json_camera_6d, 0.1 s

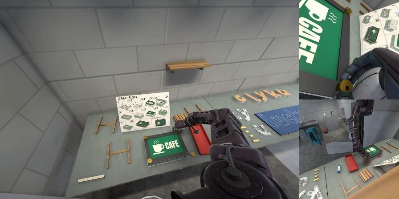R 213 244 794, 0 75 67, -98 -13 15, 20, tips 17 22 105, 20 53 105, 4 56 105, -8 34 49, -18 33 44. Base. Head -28 42. Camera 1607, 0 -74 -67
{"arm": {"position": [0.213, 0.244, 0.794], "rotation": [-0.197, 0.653, -0.732, -0.980, -0.133, 0.146], "gripper": 0.020, "thumb": [0.017, 0.022, 0.105], "index": [0.020, 0.053, 0.105], "middle": [0.004, 0.056, 0.105], "ring": [-0.008, 0.034, 0.049], "little": [-0.018, 0.033, 0.044]}, "base": [0.000, 0.000, 0.000], "head": [-0.484, 0.732]}

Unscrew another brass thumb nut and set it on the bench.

{"arm": {"position": [0.213, 0.243, 0.795], "rotation": [-0.593, 0.541, -0.597, -0.805, -0.401, 0.437], "gripper": 0.022, "thumb": [0.015, 0.022, 0.105], "index": [0.020, 0.054, 0.105], "middle": [0.004, 0.058, 0.105], "ring": [-0.008, 0.034, 0.049], "little": [-0.018, 0.034, 0.045]}, "base": [0.000, 0.000, 0.000], "head": [-0.483, 0.733]}
